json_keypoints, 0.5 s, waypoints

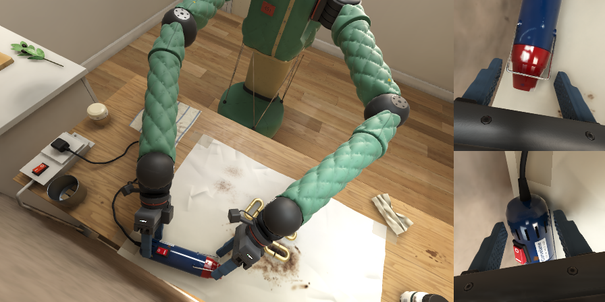R 1197 77 40, 62 27 -74, -73 -15 -66, 58. L 1156 254 46, 67 -37 -64, -72 -14 -68, 65. Camera 1215 219 669, -50 -14 -85, -45 88 12
{"right": {"points": [1123.2, 45.0, 128.7, 1225.5, 83.1, 65.5, 1168.4, 71.5, 13.9]}, "left": {"points": [1075.2, 298.8, 122.5, 1125.5, 247.7, 17.3, 1186.7, 259.8, 75.1]}}

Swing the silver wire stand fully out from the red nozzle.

{"right": {"points": [1123.3, 45.1, 128.5, 1219.3, 81.8, 59.7, 1175.7, 73.0, 20.0]}, "left": {"points": [1077.2, 297.6, 121.7, 1127.8, 246.6, 16.6, 1188.9, 258.7, 74.4]}}
